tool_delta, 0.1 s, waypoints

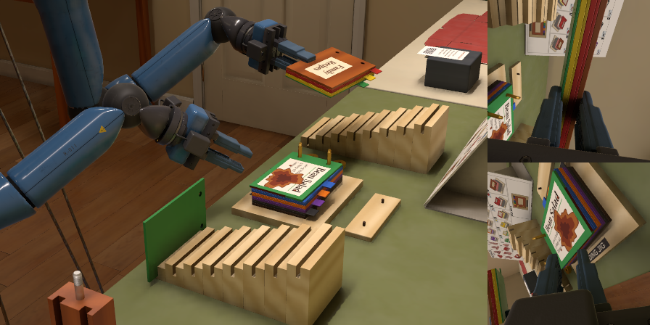R -12 562 1162, 83 53 18, -50 85 -17, 20. L 116 462 1373, 75 18 -63, 15 -98 -11, 19. Base. Camera 1476, 0 44 90, 100 1 0

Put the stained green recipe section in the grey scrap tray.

R494529515514501506500 L500500501500501500481 B500500500
